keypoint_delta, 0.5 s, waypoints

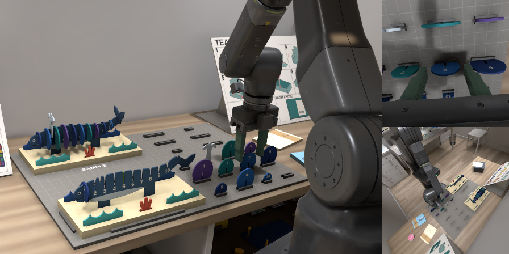R 182 433 1010, 0 100 0, 82 0 57, 58. Base. Camera 487, 3 35 94, 100 -9 0

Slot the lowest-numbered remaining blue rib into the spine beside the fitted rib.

R500520500 B500500500
